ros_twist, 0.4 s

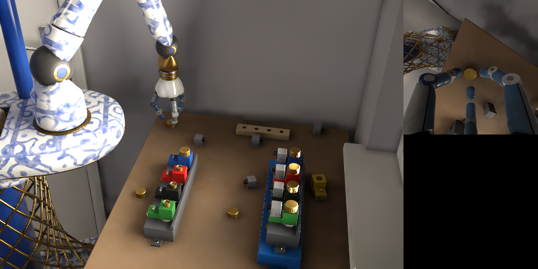R 374 160 857, 0 0 -100, 95 -32 0, 40, tips 0 -28 147, 24 14 146, -24 14 147. Base. Camera 301 -1218 1758, 10 81 -58, 99 -13 0

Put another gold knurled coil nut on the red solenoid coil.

twist: {linear: {x: 0.000, y: -0.001, z: -0.045}, angular: {x: 0.00, y: 0.00, z: 0.00}}
gripper: {position: 0.040}
thumb: {thumb_x: 0.000, thumb_y: 0.000, thumb_z: 0.000}
index: {index_x: 0.000, index_y: 0.000, index_z: 0.000}
middle: {middle_x: 0.000, middle_y: 0.000, middle_z: 0.000}
cmd_vel: {linear: {x: 0.000, y: 0.000}, angular: {z: 0.000}}
